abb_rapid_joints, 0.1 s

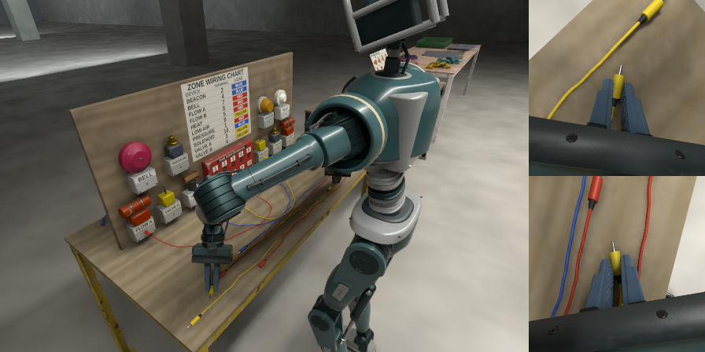R joints 63 47 -126 124 -151 91 -15, 264 -283 16, 21 -45 -87, -90 -43 1, 11. L joints 66 67 -112 97 -119 78 -13, 298 468 16, -27 43 -86, 84 54 0, 11. Torso joints 489. Base. Camera -206 844 744, 53 -68 -51, -80 -60 -3
T_ROB_R: MoveAbsJ [63.4,46.8,-125.9,124.5,-151.0,90.5,-15.3], vmax, fine, tool0;
T_ROB_R: g_MoveTo 11.1;
T_ROB_L: MoveAbsJ [65.5,66.8,-111.7,97.4,-118.5,77.8,-13.3], vmax, fine, tool0;
T_ROB_L: g_MoveTo 11.1;
Set_torso [488.5];
Set_base [0.0,0.0,0.0];

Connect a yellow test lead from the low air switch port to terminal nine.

T_ROB_R: MoveAbsJ [65.3,47.7,-126.4,127.1,-151.1,91.4,-17.6], vmax, fine, tool0;
T_ROB_R: g_MoveTo 0.0;
T_ROB_L: MoveAbsJ [66.9,69.0,-111.8,102.2,-121.8,78.5,-15.0], vmax, fine, tool0;
T_ROB_L: g_MoveTo 0.0;
Set_base [-0.1,0.0,0.0];
